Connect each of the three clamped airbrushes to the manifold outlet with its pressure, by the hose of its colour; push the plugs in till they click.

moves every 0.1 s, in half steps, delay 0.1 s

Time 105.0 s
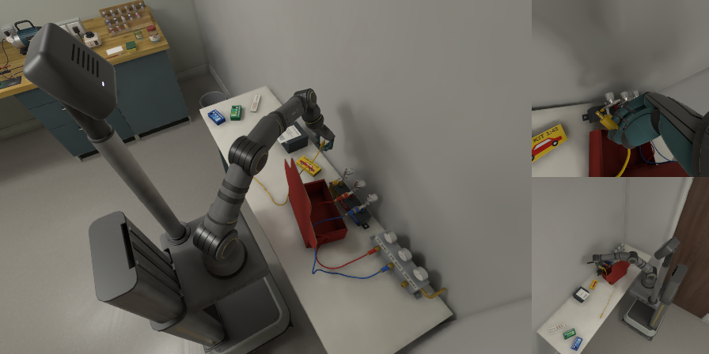C555 R544697418488599508582514445008t513528604i521549605m505547605e482637363

R511524410499548504500
R509540418500548503500
R504564433502546504500
R501586446503546503500
R497604461505544504500
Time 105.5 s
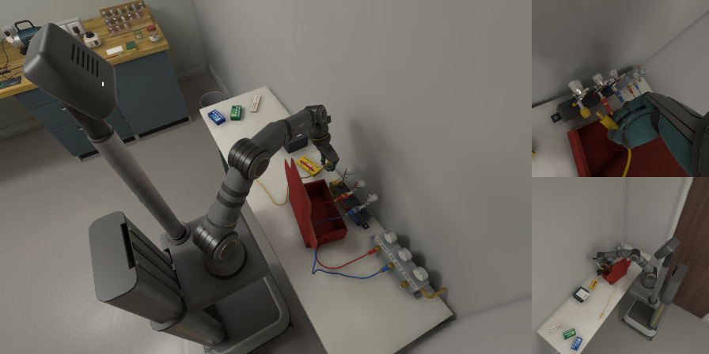C555 R546707402488598513558517420008t513528604i521549605m505547605e484635359

R493610471504540501500
R494606479504532501500
R497594485503526500500
R501574490502516501500
R502554494
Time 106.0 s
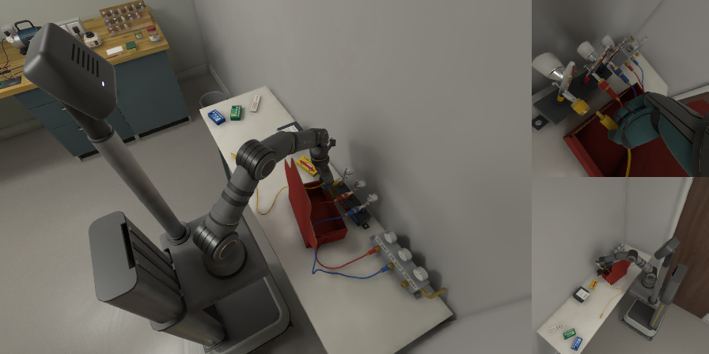C555 R545729398491598518537520409008t513528604i521549605m505547605e488641363

R503532497
hold
hold
hold
R506500505500498500500
R511502509500496500500
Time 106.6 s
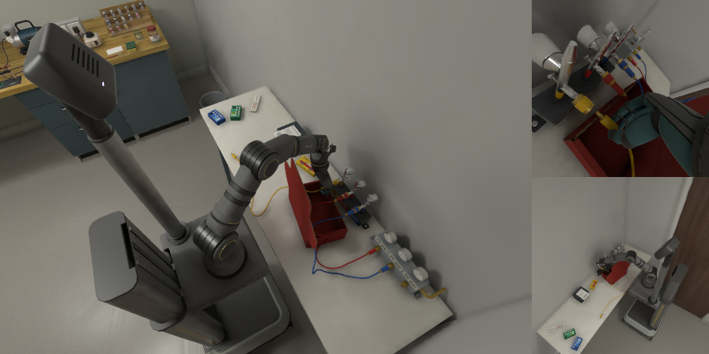C555 R545733398491598518537520409008t513528604i521549605m505547605e489643364

R515502510
R515502507
R515500507
R516498506
R516498506
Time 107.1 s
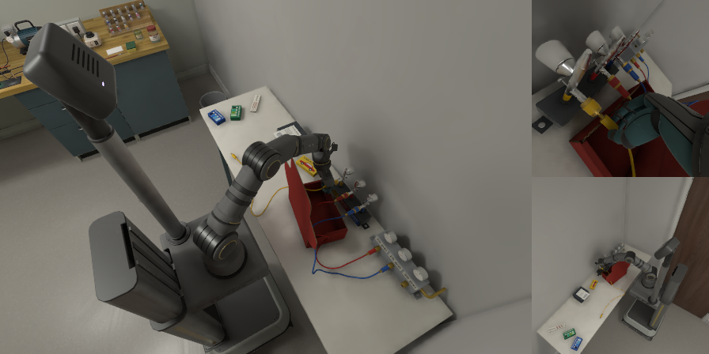C555 R548733400491598517538520410007t513528604i521549605m505547605e491645365

R518498507
R515498507
hold
hold
hold
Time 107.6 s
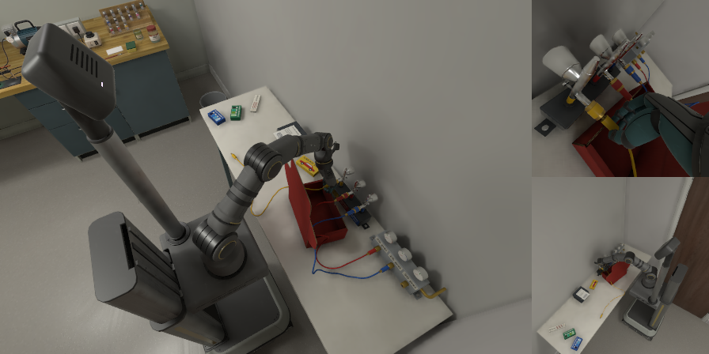C555 R549733400490598517538520410007t512528604i520549605m505547605e492647366

R512496505t504521492i497488496m499491496
R518496507t504522491i497487495m499490495
R521496510t504523491
R522496511
R522496511
hold
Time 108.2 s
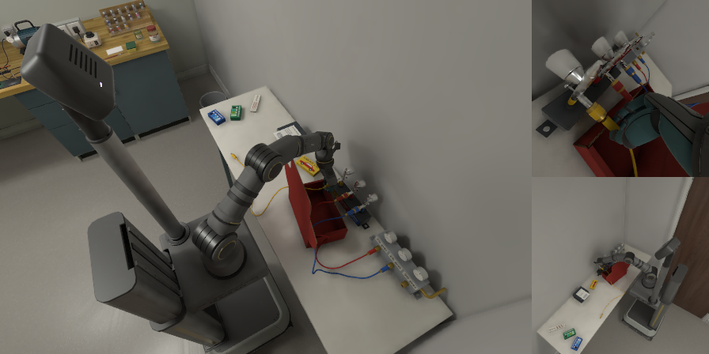C555 R550733401490598517538520409007t510530604i519550606m504548605e493649367

hold
hold
hold
R507498504t505520492i499487495m501490495
R503498500t505518493i499488496
R498498499t505517493i498489496m501491496
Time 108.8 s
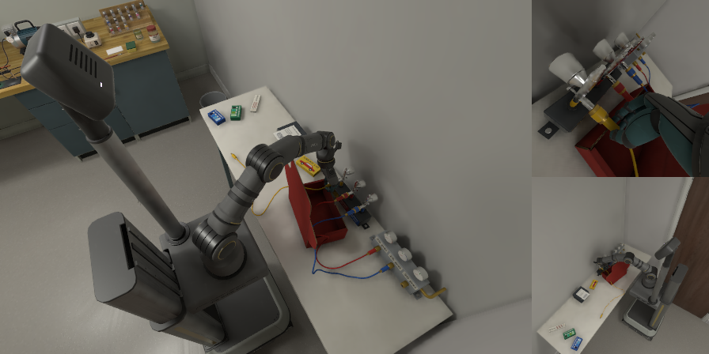C555 R551733401490598517538520409007t510530604i521550606m504548605e492648366

R497498497t504516494
R497498497m500492496
Rt502516494i498489496
Rt502515494i499490496
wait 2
R501498498t501508498i499495499m500496499
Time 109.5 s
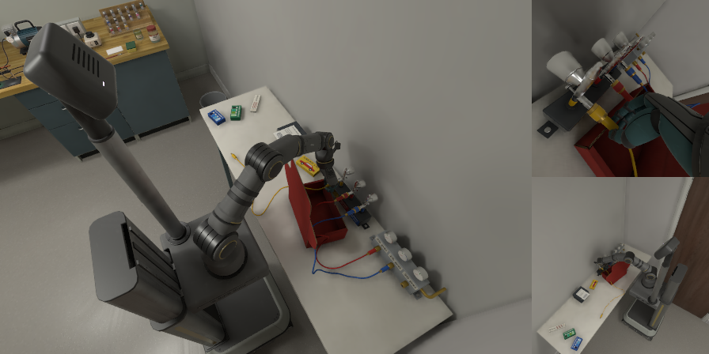C555 R550733401491598518538520410008t512529604i521550606m506548605e492647366

R503498500t499500500i499500500m500500501
Rt500499500i499501500m500501500
Rt500499500i499502500m500502500
Rt500498500i500502500m500502499
Rt500498500i500502500m500503500
Rt500493500i500507499m500509499
Rt501495500i500506499
Rt501496500i500504499m500505500
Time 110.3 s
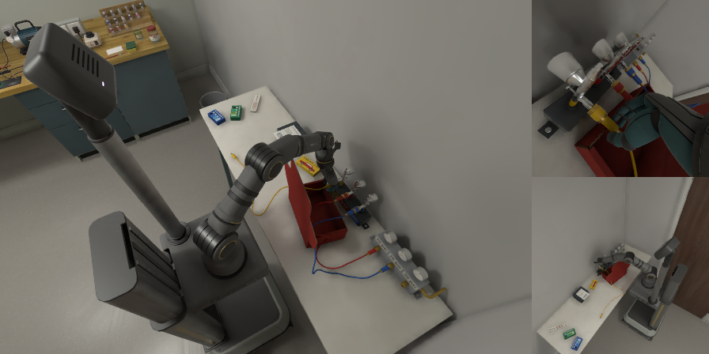C555 R550733401491598518538520410022t512522604i520557605m506557605e492647366

Ri500501500
R500496497
R500482494
R497464495500498500500
R486442501500492500500
R472434518498482499500
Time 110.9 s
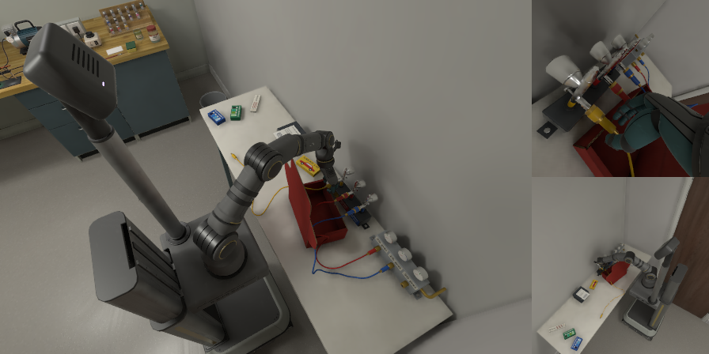C555 R550729401491598518539520410025t512521604i520558605m506558605e490644365

R448452545498470499500
R431478573497462497500
R422500589497456497500e469498521
R420510595498454496500
R420514595498454496500
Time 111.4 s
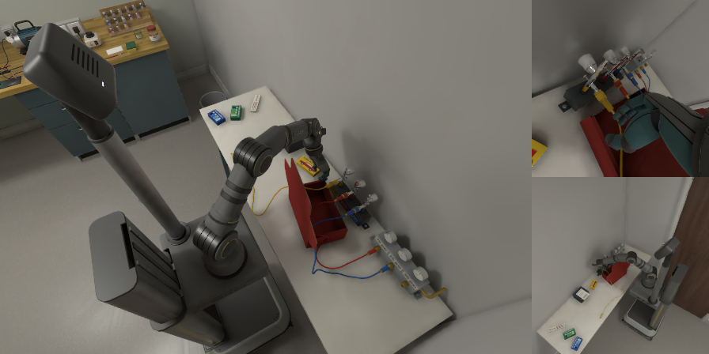C555 R538722413489598513560517422025t512521604i520558605m506558605e483641367

R418516593498454496500
R418518591500454494500
R416522586500454494500
R413522581500454494500
R410524573501454496500
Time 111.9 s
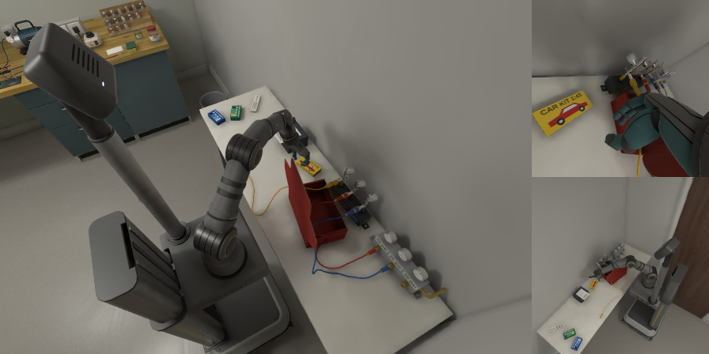C555 R520726433489599508583514446025t512521604i520558605m506558605e476644374

R406524559501454496500
R402524545501454496500
R404524536500454494500
R409522533500454494500
R413520531498454496500
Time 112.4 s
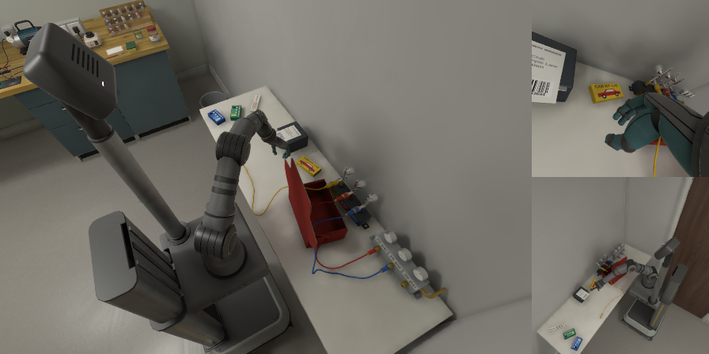C555 R500732445491599504597510478025t512521604i520558605m506558605e467645378

R415516530500454497500
R414514527500454497500
R414514527501454496500
R416514526500454494500e475502505
R416516526500454494500
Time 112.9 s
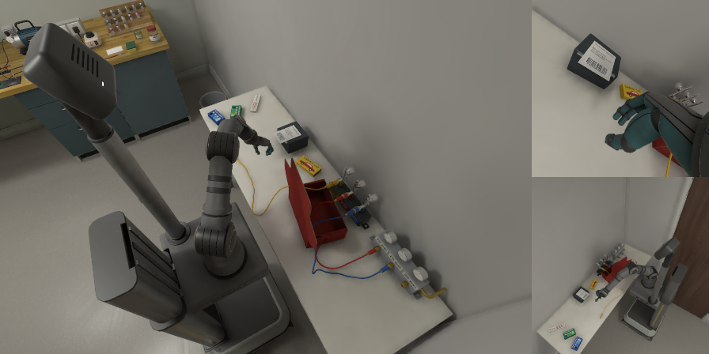C555 R481736451493600501599507512025t512521604i520558605m506558605e460645379

R414518524501454496500
R414520524501452496500
R413522523502454494500
R417526521502456494500
R425532520503460497500
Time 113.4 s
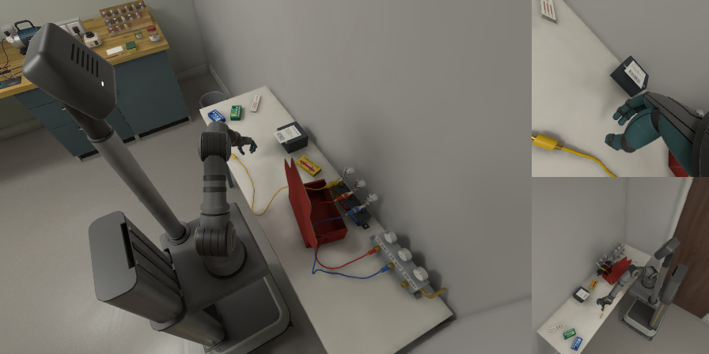C555 R462740457498600499589502545025t512521604i520558605m506558605e454646381

R439534516501466498500
R457534511501476498500
R475530505501484498500
R487518502
R497508500
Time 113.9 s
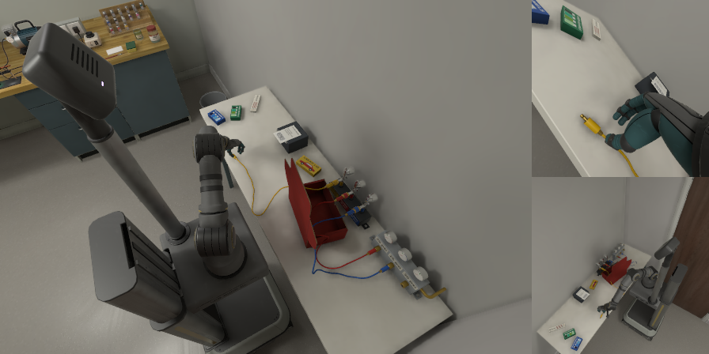C555 R451747460500600500578500562025t512521604i520558605m506558605e450650383

hold
hold
R499510504
R498520509
R495528512
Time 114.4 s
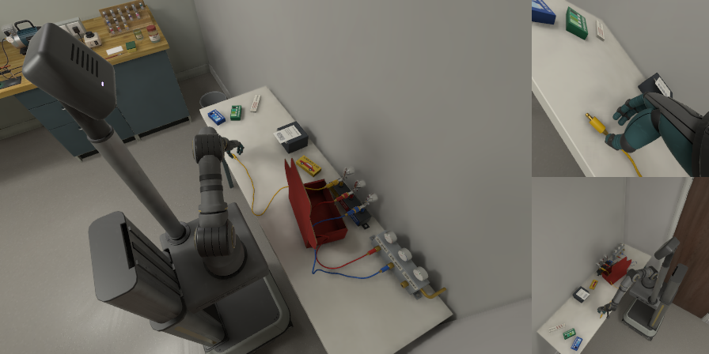C555 R451749460500600500578500563025t512521604i520558605m506558605e450652384

R495532509
R499528504
R502524501
R503514500
hold
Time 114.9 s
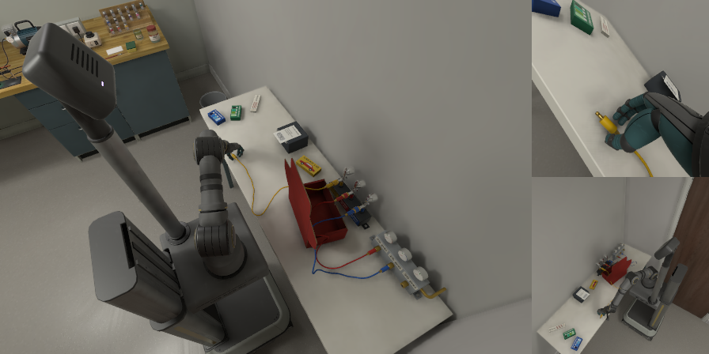C555 R450755462500600500578500563025t512521604i520558605m506558605e449657386

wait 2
Rt500505500i500495500m500495500
hold
Ri500495500m500495500
Rt500504500i500495500m500495500
Rt500503500i500495500m500495500
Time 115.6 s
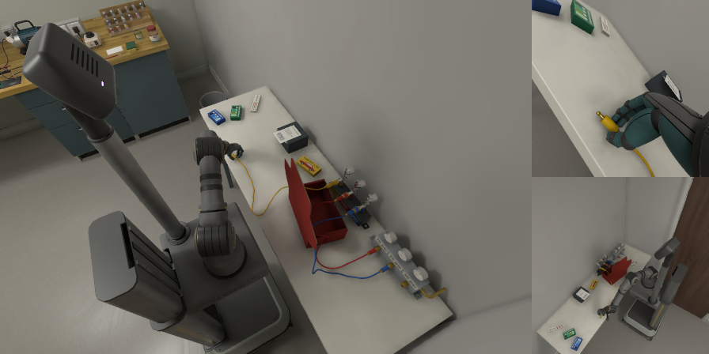C555 R450755462500600500578500563015t513525604i520553605m506553605e449657386

Rt500504500i500495500m500495500
Rt500499500i500499500m500495500
Rm500494500
Rt501506498i499496498m499498498
Rt501514496i499493498m499497497
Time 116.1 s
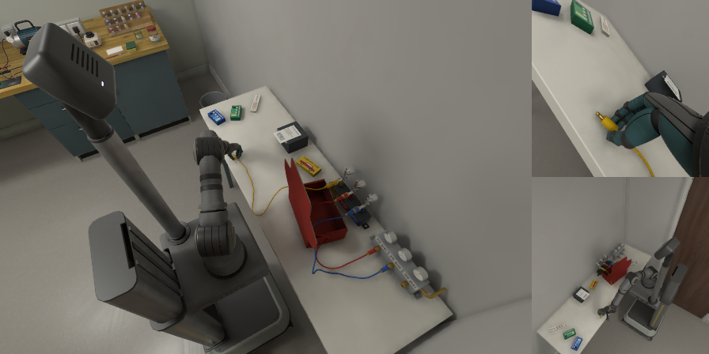C555 R450755462500600500578500563011t513525605i520550606m506547606e449657386

Rt501512497i499495499m500499498
Rt501512497i499494499m500497499
Ri498493498m500495498
R501500498
Rt502511496
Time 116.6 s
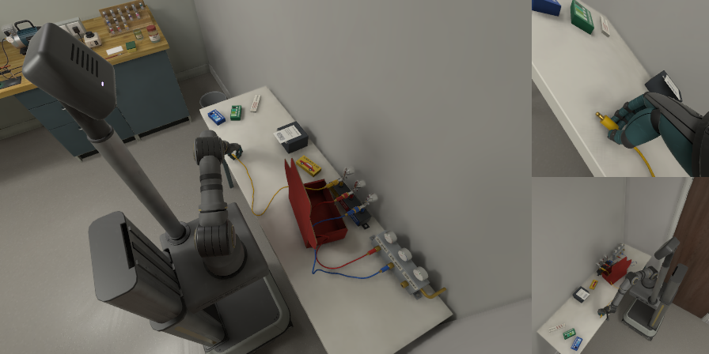C555 R450755462500600500578500563008t512528604i520549606m506548605e449657386

Rt502512496
Ri499492497
Rm499494497
Rt502513496
hold
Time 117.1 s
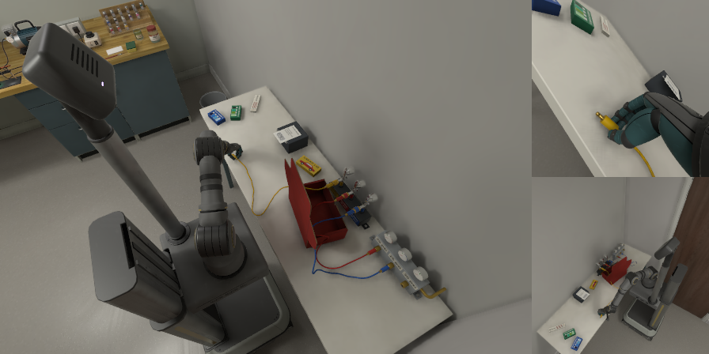C555 R450755462500600500578500563008t512528604i520549606m505548605e449657386

R501496498
R501484498t502514495i498492497
R503466500
R510436503i498491497m500494497
R519412508501496498500t502515495
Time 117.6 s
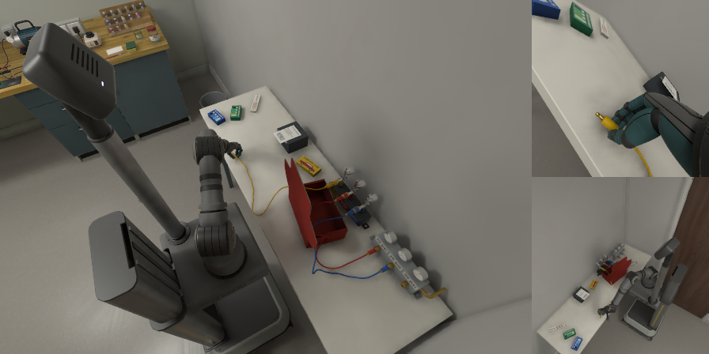C555 R450751462500600500578500563008t512528604i520549606m505548605e449654385

R531390516501494498500
R539378519501490496500
R546374523501488496500
R549372526501488496500
R549372526501488496500
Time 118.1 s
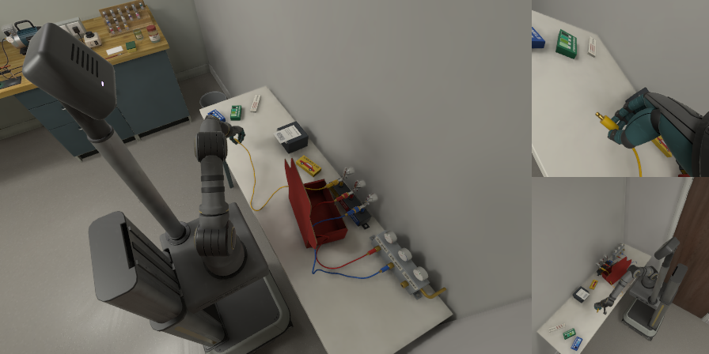C555 R458726466503600501573497568008t512528604i520549606m506548605e455643378

R551372527501488496500
R550374524502488494500
R553374524502486494500
R556376521504486493500
R559376521505486491500
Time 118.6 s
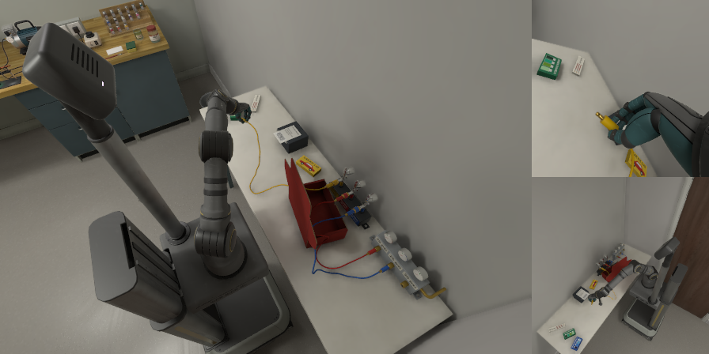C555 R469699472506600503566494575008t512528604i520549606m506548605e460637373

R564378517508484491500e527490484
R566380514509484489500e529490485
R572382511510482488500
R574384508514482486500
R578388503516482484500
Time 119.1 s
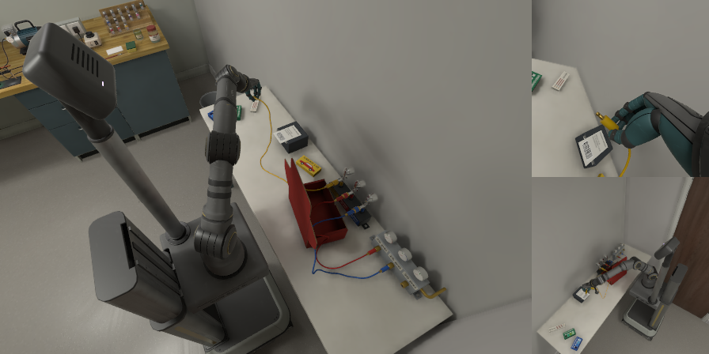C555 R483673476514598511556483581008t512528604i520549606m506548605e466635369

R584390497519482484500
R588394488519486484500
R592398481519488487500
R594404469517494489500
R596408461519498490500
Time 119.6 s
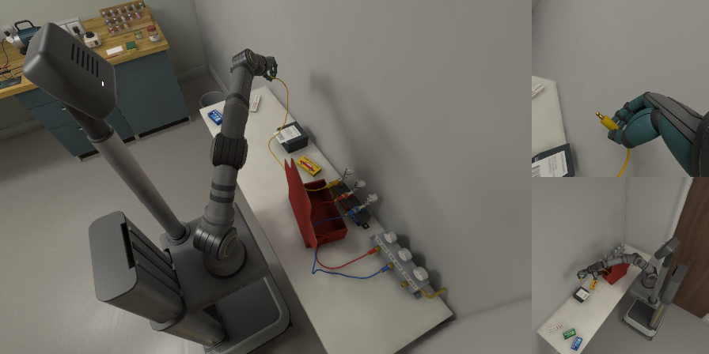C555 R502651474522594525545467583008t512528604i520549606m506548605e471632363

R598412452518502491500
R596416445516506493500
R597422438516510493500
R596426432517514496500
R598430428517516496500
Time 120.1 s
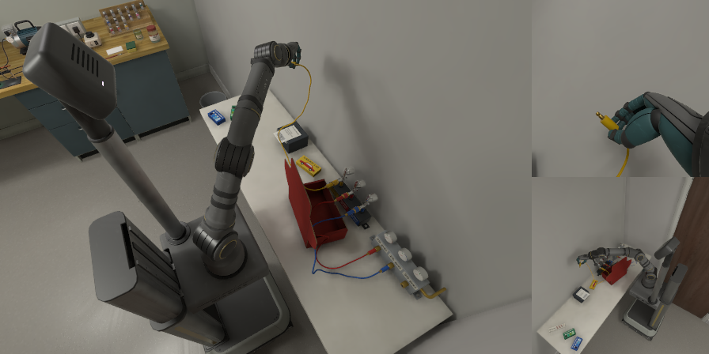C555 R523633463529589535546455576008t512528604i520549606m506548605e475628354

R596432427514516496500
R588438430514516496500
R580444437511514496500
R561458452508512496500
R544470467505508497500
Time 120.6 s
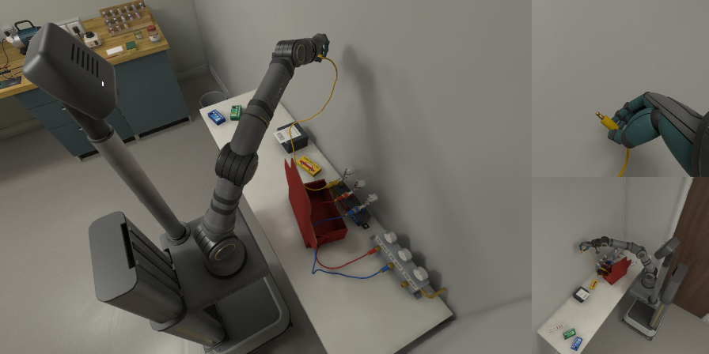C555 R541620449535585540553447566008t512528604i520549606m506548605e477626349

R525484479
Ri499490496
R504496495
hold
hold
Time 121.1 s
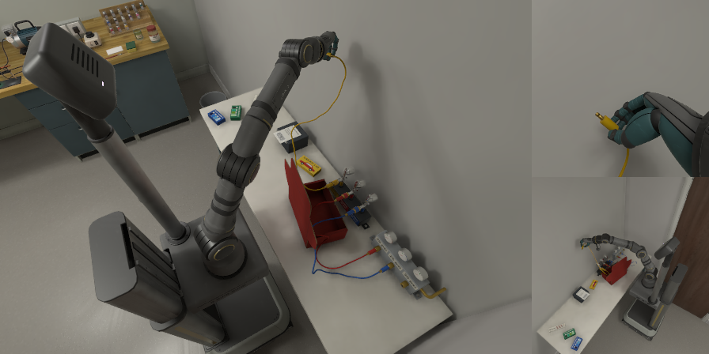C555 R544618447537584541553445565007t512528604i521548605m506548605e478626348

hold
hold
hold
hold
hold
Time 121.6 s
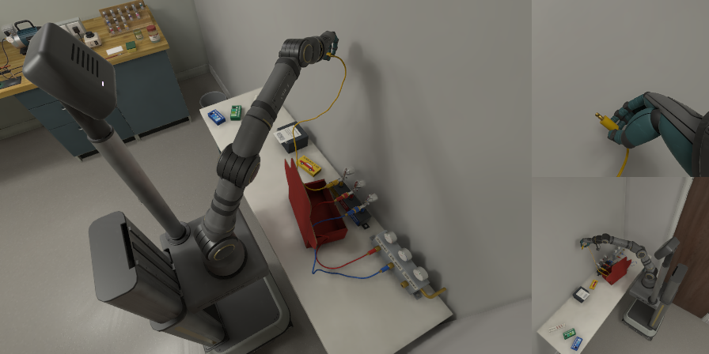C555 R544618447537584541553445565007t512528604i521548605m506548605e478626348

hold
hold
hold
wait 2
R501498496502500501500
R503500484499502504500
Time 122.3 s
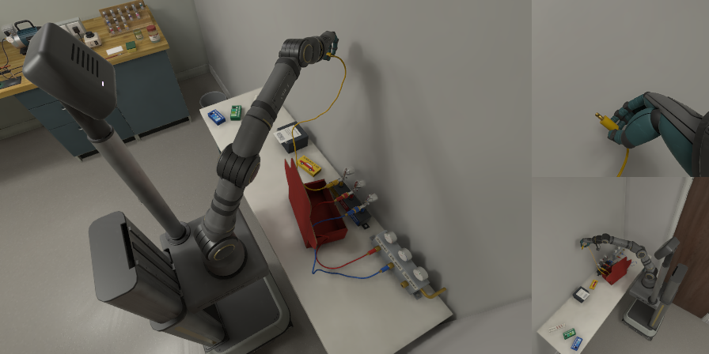C555 R544618447537584541553445565007t512528604i521548605m506548605e478626348

R506500465498506509500
R509500437494510516500
R512500411493514523500
R516500388492518528500
R519502375493522530500t503516495m499494498
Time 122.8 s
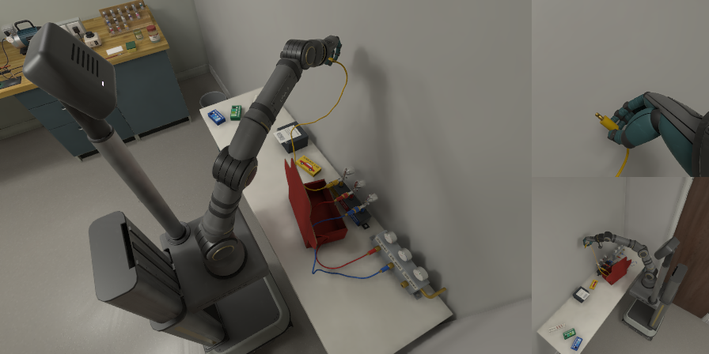C555 R545619436530588536563453562007t512528604i521548605m506548605e475623342

R523504368493526530500
R526506364494530529500
R529506367495532525500
R531508367496534523500
R533508368496534520500
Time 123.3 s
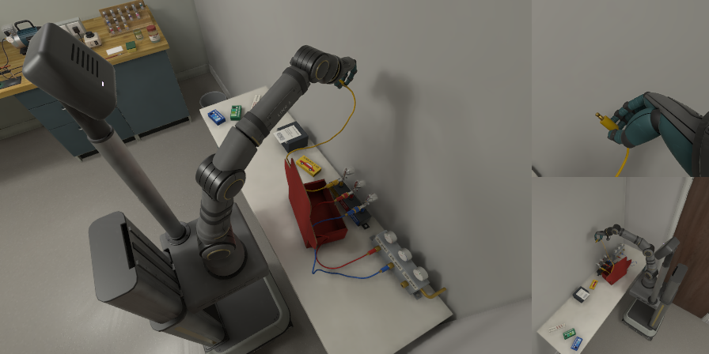C555 R549620407518594528582470549007t512528604i521548605m505548606e467620334

R536510368494536516500
R539510370494538513500
R542512370492540512500
R546512371492542509500
R546514371491542508500
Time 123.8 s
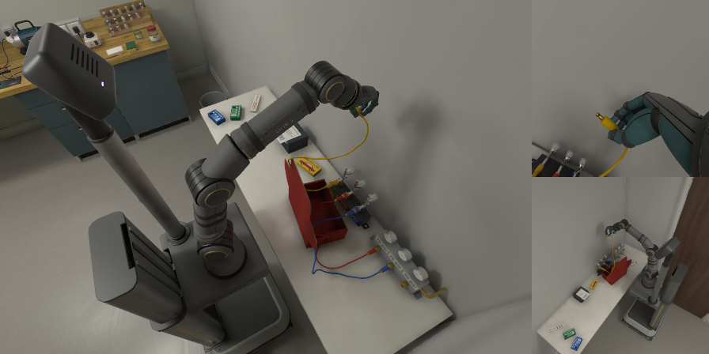C555 R557622379514597521595481525007t512528604i521548605m505548606e464619330

R545516373491542508500
R545518373492542509500
R544526377492542509500
R542538379494544510500
R540554385495544509500
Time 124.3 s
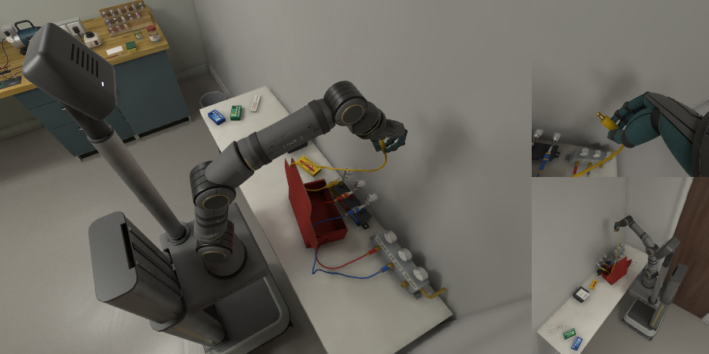C555 R566627352512599511599488495007t512528604i521549605m505548606e467620329

R536568392497546510500
R533586402497544510500
R528598414498544509500
R522610427498542509500
R516618438501540508500
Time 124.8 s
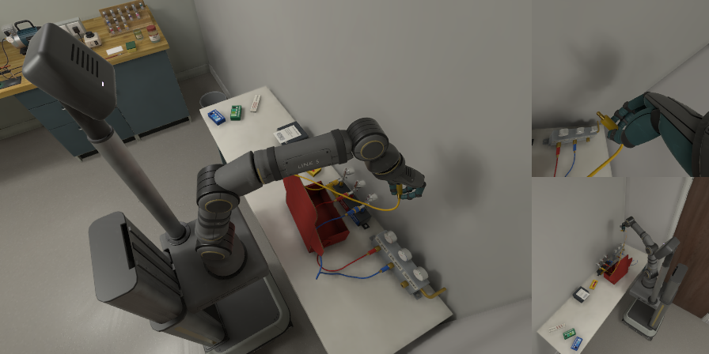C555 R573643330508600506593495463007t512528605i521549605m505548606e469620327

R513624448501538508500t504516494i497490496
R510628454502538507500
R509628458502538507500
R509628458503538505500e535512490
R511628457503536505500
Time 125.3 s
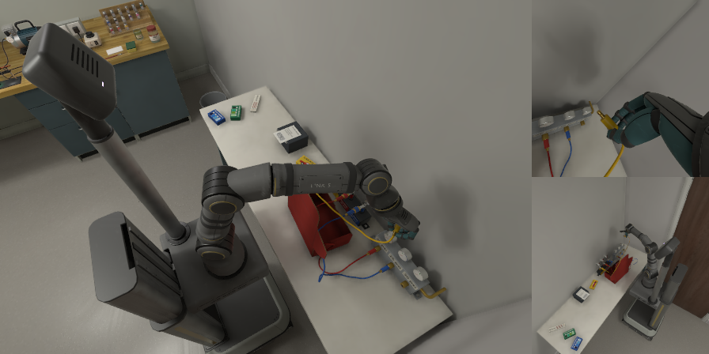C555 R575670319503600506578501438007t514528604i520549606m505547605e474621326

R511628457503536505500t501515495m500496498
R509628458503536505500
R511628459505534507500
R511630459504532508500
R512630458504530508500
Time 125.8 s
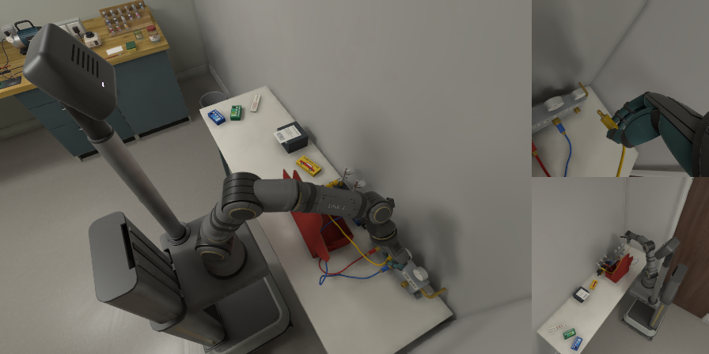C555 R577698310501600509559507420008t514528604i520549606m505547605e486627325

R514630459504528508500
R517628462504524508500
R520628464505520510500t500516494
R521624468505516510500
R526616475505512510500
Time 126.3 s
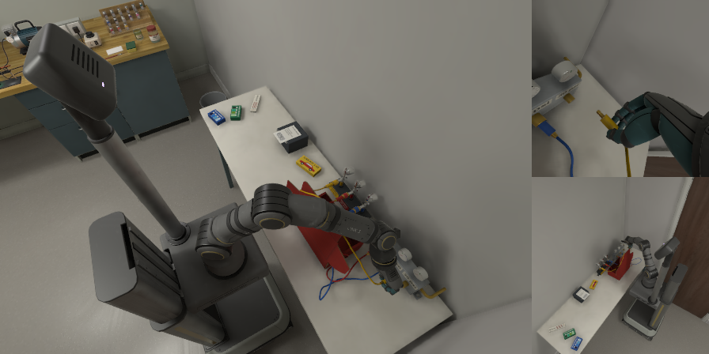C555 R580726302495599512542513410008t514528605i520549606m505546605e502639323

R533604483505510507500e560580482
R539586494503506505500t498516494m500499500
R546568502503504503500
R545546509m500502501
R539528512
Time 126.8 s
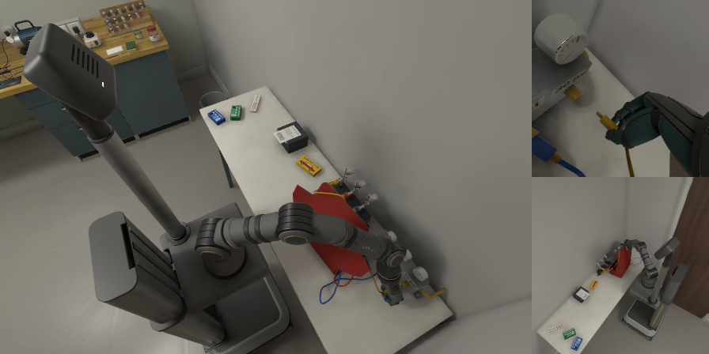C555 R588745300491598515535518408008t515526605i519549605m505544604e513656321

R525514511
hold
hold
hold
hold
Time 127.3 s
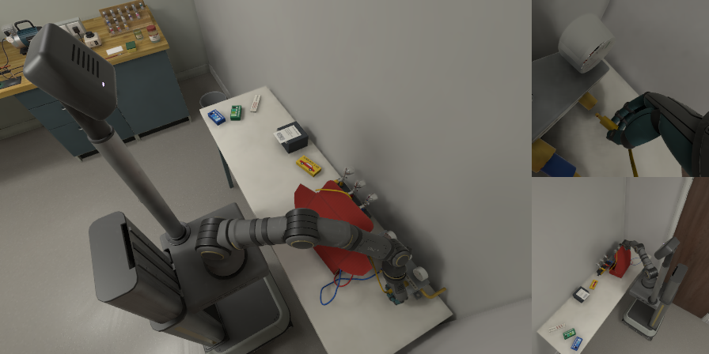C555 R592748302491598516535518408008t513527604i519549605m505546604e515660322

R501498498504500501500t498517494m500499500
R503496497510500503500
R501494496520500507500
R502490494529500509500
R502488494536500510500
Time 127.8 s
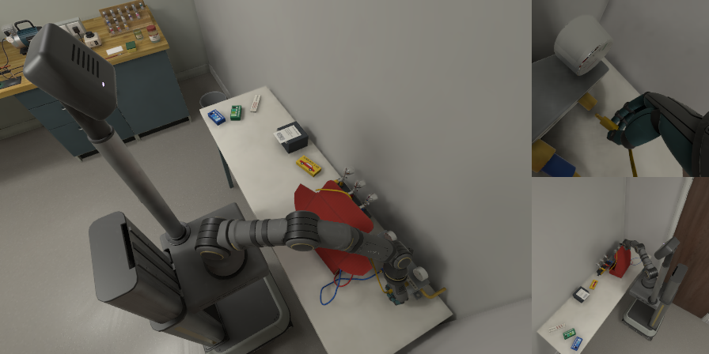C555 R592748302489597522534525409008t512527604i520549605m505546605e515661318

R502484494536500510500
R504474495532498509500
R504464495523496507500
R505454494517494504500
R505448494512492502500
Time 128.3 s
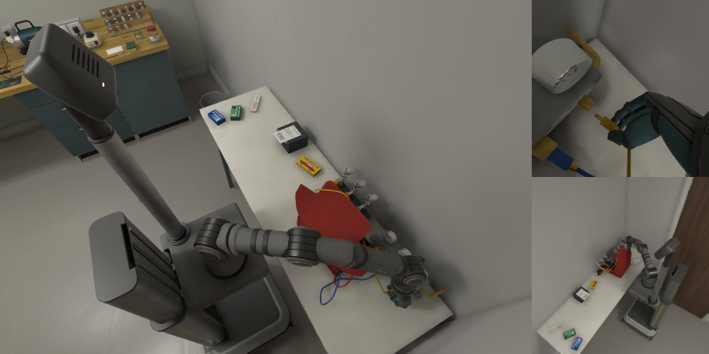C555 R592743302482589543532546418008t511527604i520548605m505547605e515665311

R507438495506490502500
R505430497500486500500
R504418498493482496500
R500408500486480491500t502515495m500495498
R497402500482478490500
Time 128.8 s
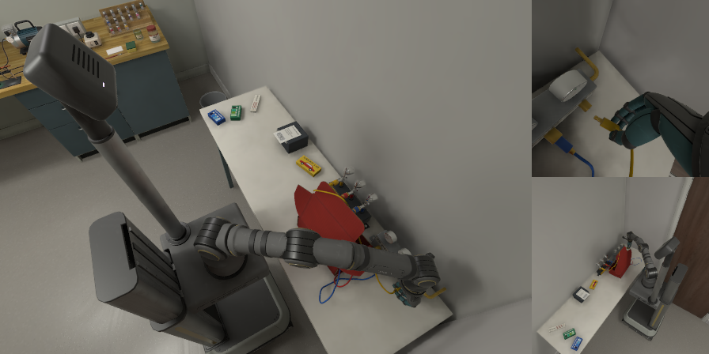C555 R593729301479588542540547421007t509529604i520548605m505549606e513659311

R497398500479476488500
R498396499478474486500
R498396499479474485500t504515495e461436509
R496398499479474485500
R496404499482476485500
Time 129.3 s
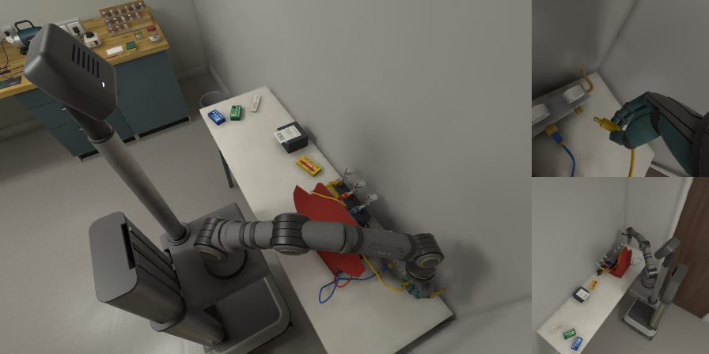C555 R592708300482595524558530424007t509529604i520548605m506549606e505644313

R497422500485480487500
R500442500489486491500
R500466500494492495500
Rt505515495m499494497
hold
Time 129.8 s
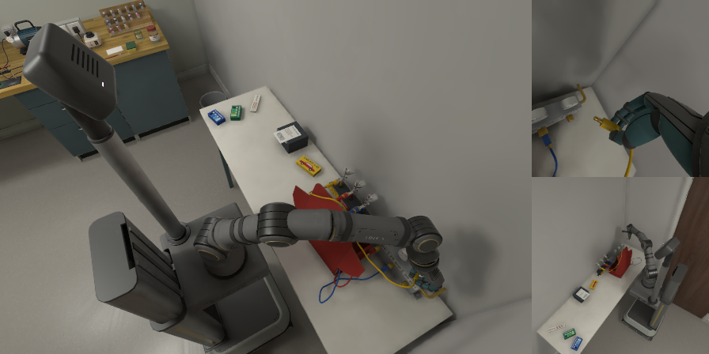C555 R592694299487598513568519430007t510529604i520548605m506549606e500638315

hold
hold
hold
hold
R500502500
hold
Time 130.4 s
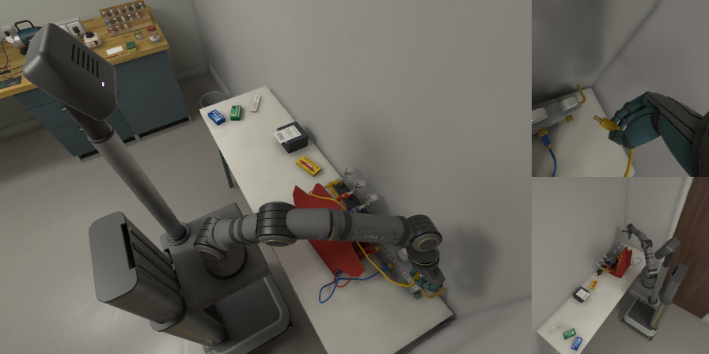C555 R592694299487598513569519430007t511528604i520548605m505548606e500638315

hold
hold
R499484504500496497500
R498464509499492492500t505515495m500494497
R496434515501486483500
R493410520502480476500
